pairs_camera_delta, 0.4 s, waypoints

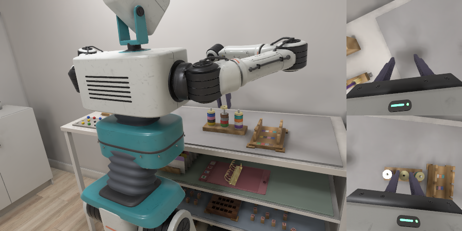R 238 -49 1100, 26 77 58, 85 10 -51, 34. L -54 -67 1344, 26 83 50, 74 16 -65, 68. Base. Camera 476, -9 -94 -33

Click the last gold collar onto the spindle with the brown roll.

R: position x=+1 y=+9 z=+3 rotation rx=+0.3 ry=-0.2 rz=-0.1 grip=-33 | L: position x=+0 y=+1 z=+1 rotation rx=+0.2 ry=+0.2 rz=+0.2 | base forward=+0 left=+0 turn_left=+0.0
